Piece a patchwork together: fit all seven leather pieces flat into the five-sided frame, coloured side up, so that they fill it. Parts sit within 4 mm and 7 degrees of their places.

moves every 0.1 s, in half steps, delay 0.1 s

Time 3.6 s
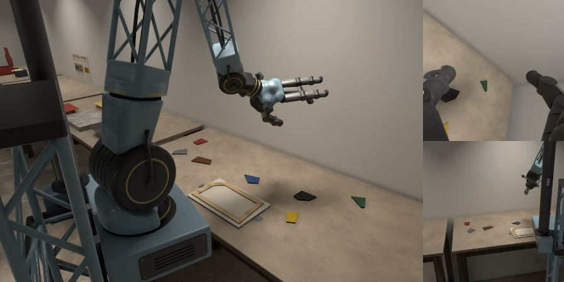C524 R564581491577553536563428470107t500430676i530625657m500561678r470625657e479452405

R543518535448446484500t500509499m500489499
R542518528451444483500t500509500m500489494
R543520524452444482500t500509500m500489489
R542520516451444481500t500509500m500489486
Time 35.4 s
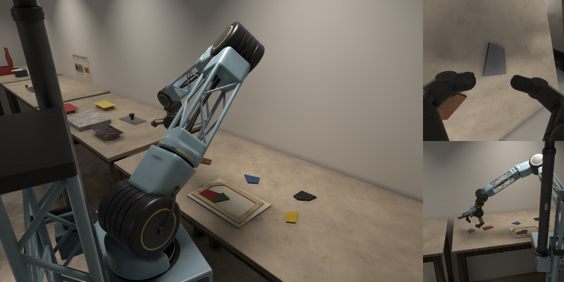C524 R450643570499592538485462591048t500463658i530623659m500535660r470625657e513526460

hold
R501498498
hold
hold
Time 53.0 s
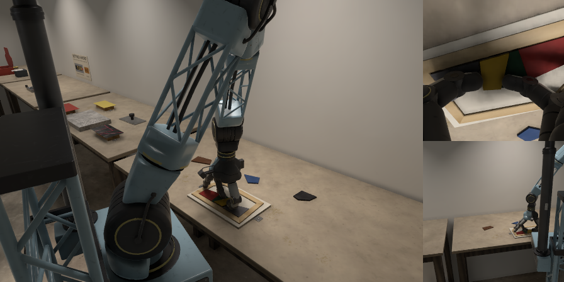C524 R504655468499600503458497590026t500473658i530615664m500522660r470617664e511492398

hold
Rt500498500m500502500
Rt500499500i500504497m500503500r500504497
Ri500507495r500506495
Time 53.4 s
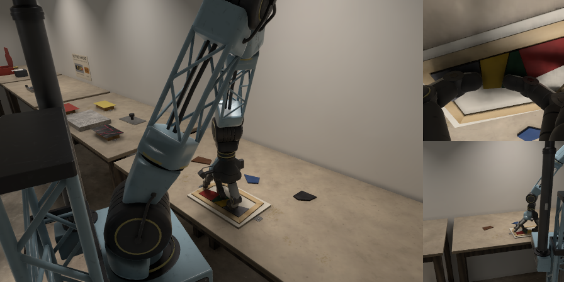C524 R504655467499600503458497590028t500472658i530616664m500524660r470616665e511492398

Ri500507494r500506495
Ri500505496r500505495
Ri500503497
Rr500503497
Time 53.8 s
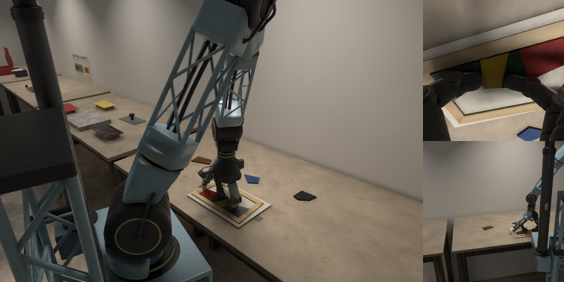C524 R504655467499600503458497590031t500472658i530624658m500526660r470621660e511492398

Rt500501500r500503497
Rr500503497
R500496500i500503497r500503497
R500486500i500503497r500503497
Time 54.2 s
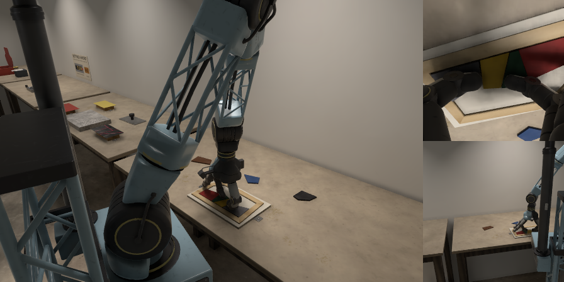C524 R504655467499600503457497590030t500472658i530620661m500526660r470619662e511492398

R506468500504500498500i500503497r500503497
R518448500510498495500i500503497r500503497
R534436498514498491500t500498500i500506495m500502500r500503497e417458446
R559440499520496483500t500495500m500505500e399458454
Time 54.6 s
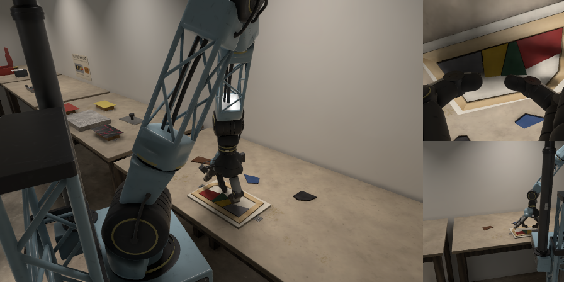C524 R506647468501600507457494590030t500472658i530618663m500526660r470617664e506488393

R581450502527494476500t500491500i500505496m500508500r500505496e394462469
R604462503525492474500t500491502i500503497m500508502r500506495e427476484
R622478506516490479500m500506502r500506495e490498496
R637498508503490484500r500505496e554518502
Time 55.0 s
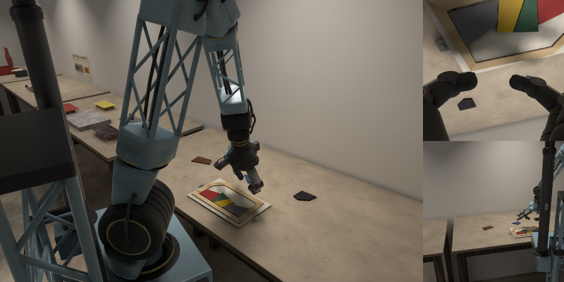C524 R524638469515596524451486586047t500464659i530624658m500534662r470619662e487481385

R645514510494490489500r500505496
R644520509491492492500t500499501r500504496
R641518509492492491500
R622512506496492489500r500503497
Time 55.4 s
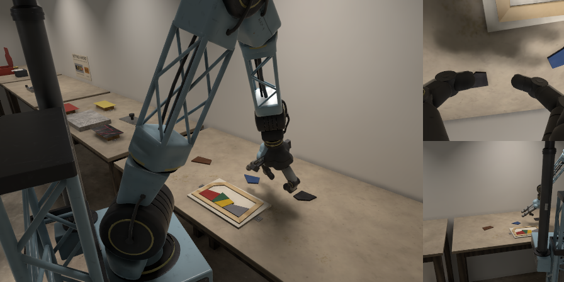C524 R553640471519596522444492583051t500462660i530625657m500536662r470622660e504487385

R587504504501494490500r500503497
R548500502502496491500
R521498500
R504500501r500503497
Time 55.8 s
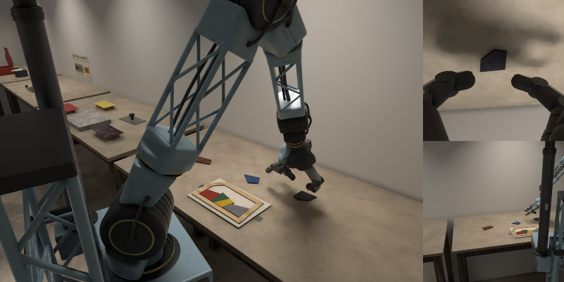C524 R569641472524594523440495580051t500462661i530625657m500536662r470620661e515492385

hold
Rr500503497
Rr500503497
Rr500503497
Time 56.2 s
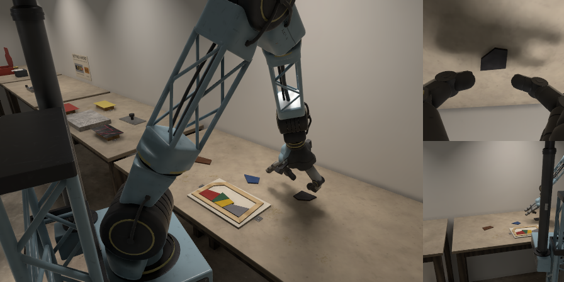C524 R570641472524594523440496580051t500462660i530625657m500536662r470618663e514492386

Rr500503497
Rr500503497
hold
Rr500505496
Rr500506495
Rr500506495
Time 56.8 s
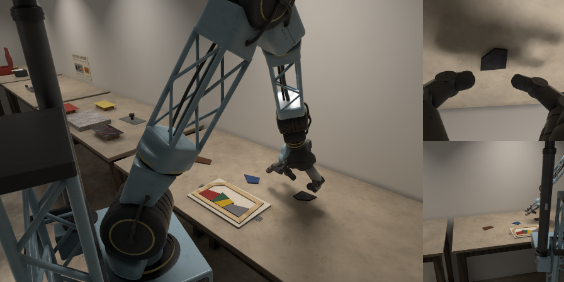C524 R570641472525594523440496580051t500462660i530625657m500536662r470617664e514492386

R503508503496500505500r500505496
R506518508492500512500r500505496
R515534513484500521500r500504496e568542517
R520548517478502528500e582556540
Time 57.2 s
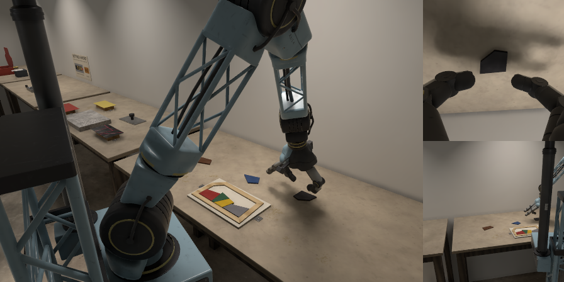C524 R570644473519596519441496580051t500462660i530625657m500536662r470623659e518494386

R518554521476500530500r500503497e580564554
R515554519479500527500r500503497e574566549
R509542511487500518500e553552533
R506532505493500508500
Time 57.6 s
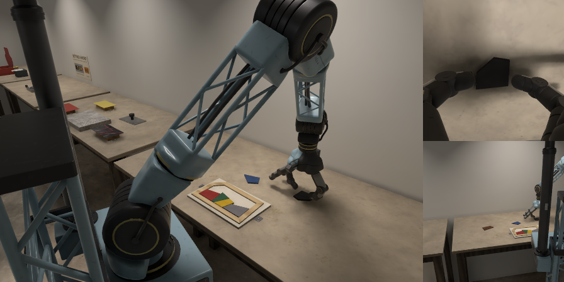C524 R573654477500600504441497581051t500462660i530625657m500536662r470621661e534507395

R503520500r500503497
R500510500500500500500t500501498m500499498r500505496
Rt500505498m500496498
R500500500t500502499i500498502m500498499r500504497
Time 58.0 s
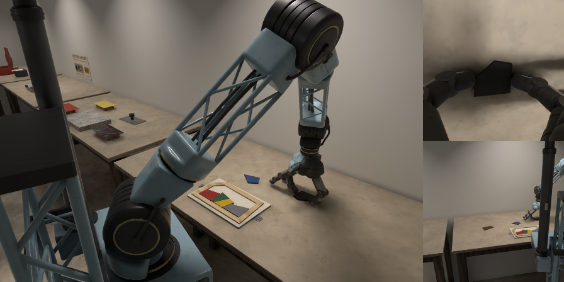C524 R574658477498600502441497581049t500462660i530625657m500535661r470621661e539511397

Rt500500499i500500501m500500499r500503497
Rt500498501m500501500
Rt500500501i500499501m500499500r500499501
Rt500501499i500497502m500498499r500496504
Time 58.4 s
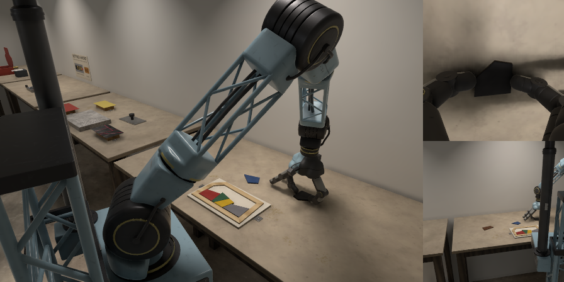C524 R574658477498600502441497581048t500463659i530624658m500534660r470624657e539511397

Ri500497502r500495504
Rt500500499i500502498m500499500r500502498
Rt500501500i500501499m500497499r500502498
Ri500498502r500499501
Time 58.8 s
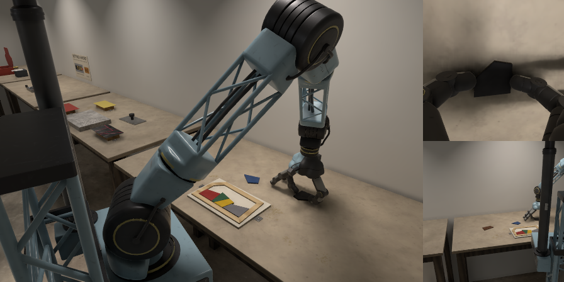C524 R574658477498600502441497581047t500463658i530622659m500533660r470622659e539511397

Ri500495504r500495504
Ri500495504r500495504
Ri500496503
Rr500498502
hold
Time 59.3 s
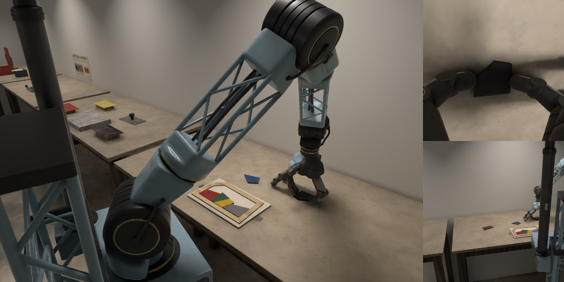C524 R574658477498600502441497581047t500463659i530617663m500533660r470618663e539511397

R498492499
R498480499503500497500i500499501r500502499
R493456499512504486500e463462470
R487434499521510476500e437440453
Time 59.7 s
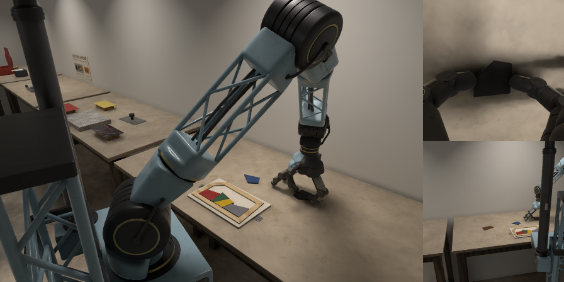C524 R574657477499600503441497581047t500463659i530616664m500533660r470617663e537510397

R476432500525522474500e415430463
R465446504527536481500e407434485
R457460507529542485500e397438508
R447472509527554494500e400446527
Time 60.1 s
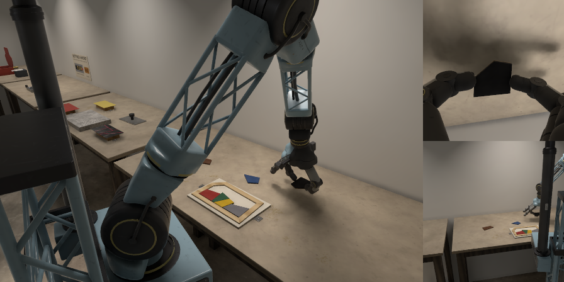C524 R570644477516597518454491588047t500463659i530616664m500533660r470618663e522497390

R431486512525568508500e413460538
R427496516524576518500e425470540
R429498515521574521500
R429500515520572523500
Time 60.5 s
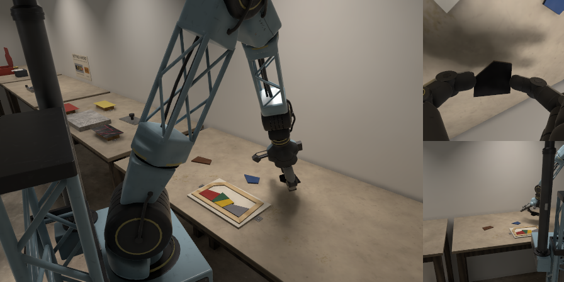C524 R557641480524594526498474597047t500463659i530616664m500533660r470618663e503488397

R432502515520570523500
R433500513518570521500
R433500513517568523500
R434500514517566523500
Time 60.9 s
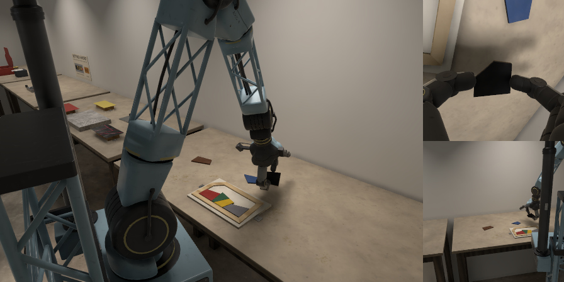C524 R543640482523593527549465580047t500463659i530616664m500533660r470618663e491484403

R437500514516566522500
R434500514514566523500
R433502513514568523500
R436502513514568523500
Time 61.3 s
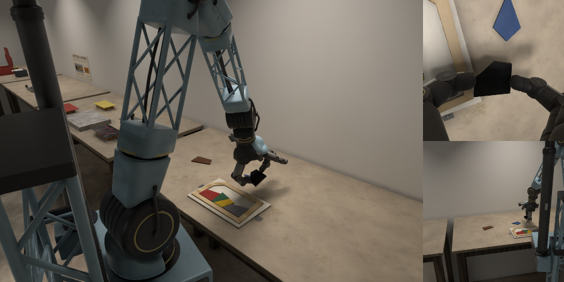C524 R529640485521594527585469543047t500463659i530616664m500533660r470618663e481482406

R432500514513570525500
R436506516506568527500
R444516515496562526500
R447524515488558526500
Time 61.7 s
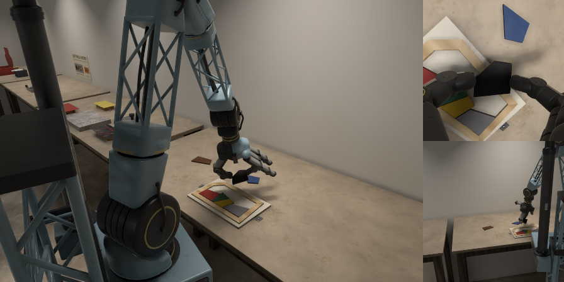C524 R516641488518595525598483494047t500463659i530616664m500533660r470618663e473482409

R447526515482556527500
R447532515479558524500e515524561
R449542516477560520500e524530569
R458540511481548513500e524528561
